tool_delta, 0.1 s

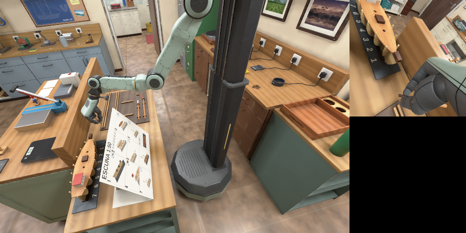R -544 685 730, 5 99 16, -72 15 -68, 0, tips 19 46 148, 22 68 150, 8 53 79, -14 51 70. Base. Camera 796, -5 68 73, 100 7 0

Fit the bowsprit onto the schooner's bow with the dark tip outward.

R497502498508486479500t501504499i500496499m500501500r500500500
